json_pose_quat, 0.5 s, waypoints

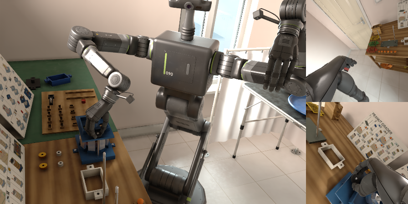R 513 -163 133, 0 0 -100, 90 -44 0, 20, tips 11 29 124, 24 64 125, 6 64 126, -10 40 60, -21 39 54. L 421 398 477, 0 0 -100, -100 0 0, 96, tips 15 12 123, 21 -106 124, 4 -106 125, -13 -107 122, -28 -104 102. Base. Camera 1345 380 816, -82 -32 -47, -40 91 8
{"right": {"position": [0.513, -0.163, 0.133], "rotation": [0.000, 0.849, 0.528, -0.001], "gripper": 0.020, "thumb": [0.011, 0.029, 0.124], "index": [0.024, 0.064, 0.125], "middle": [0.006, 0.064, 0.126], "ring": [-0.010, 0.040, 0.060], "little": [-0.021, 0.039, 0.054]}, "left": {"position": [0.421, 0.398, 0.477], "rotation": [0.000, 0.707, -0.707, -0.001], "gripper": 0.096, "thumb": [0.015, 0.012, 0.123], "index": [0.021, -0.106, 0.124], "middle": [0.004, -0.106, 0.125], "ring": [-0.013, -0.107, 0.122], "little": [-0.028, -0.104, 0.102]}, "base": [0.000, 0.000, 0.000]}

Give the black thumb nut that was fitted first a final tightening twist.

{"right": {"position": [0.514, -0.164, 0.134], "rotation": [0.000, 0.929, 0.369, -0.001], "gripper": 0.003, "thumb": [0.021, 0.062, 0.110], "index": [0.022, 0.049, 0.120], "middle": [0.005, 0.046, 0.117], "ring": [-0.010, 0.042, 0.056], "little": [-0.021, 0.040, 0.052]}, "left": {"position": [0.421, 0.397, 0.477], "rotation": [0.002, 0.707, -0.707, 0.001]}, "base": [0.000, 0.000, -0.001]}
